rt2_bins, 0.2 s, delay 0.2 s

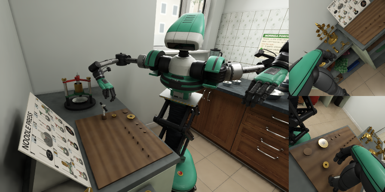R 404 -338 135, 0 0 -100, 2 100 0, 42, tips 14 18 124, 24 75 125, 7 76 126, -10 40 66, -22 39 60. L 322 411 321, 1 0 -100, -87 50 -1, 96, tips 15 12 123, 21 -106 124, 4 -106 125, -13 -107 122, -28 -104 102. Base. Camera 1003 339 539, -77 -51 -39, -57 82 5

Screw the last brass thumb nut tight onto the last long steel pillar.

0 129 141 105 128 128 154 142 128 128 128 128 128 128 128 128 128 128 128 128 128 128 128 128 128 128 128 128 128 0 128 128 128 128 128 128 128 128 128 128 128 128 128 128 128 128 128 128
